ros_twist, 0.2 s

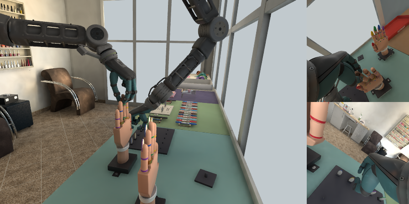R 139 -175 57, 6 4 -100, 83 56 7, 6, tips 17 32 106, 18 62 108, 6 43 74, -10 41 66. L 20 -35 258, 4 0 -100, 87 49 3, 8, tips 16 -35 124, 24 -58 125, 6 -59 125, -10 -43 56. Camera -503 283 425, 72 -63 -28, -66 -75 2

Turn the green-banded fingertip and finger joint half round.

right_twist: {linear: {x: 0.000, y: 0.000, z: 0.000}, angular: {x: 0.00, y: 0.00, z: 0.00}}
right_gripper: {position: 0.006}
right_thumb: {thumb_x: 0.000, thumb_y: 0.000, thumb_z: 0.000}
right_index: {index_x: 0.000, index_y: 0.000, index_z: 0.000}
right_middle: {middle_x: 0.000, middle_y: 0.000, middle_z: 0.000}
right_ring: {ring_x: 0.000, ring_y: 0.000, ring_z: 0.000}
left_twist: {linear: {x: 0.002, y: 0.002, z: -0.015}, angular: {x: 0.05, y: 0.04, z: 0.00}}
left_gripper: {position: 0.000}
left_thumb: {thumb_x: -0.001, thumb_y: -0.012, thumb_z: -0.007}
left_index: {index_x: 0.001, index_y: 0.009, index_z: -0.004}
left_middle: {middle_x: -0.002, middle_y: 0.006, middle_z: 0.000}
left_ring: {ring_x: 0.000, ring_y: 0.000, ring_z: 0.000}
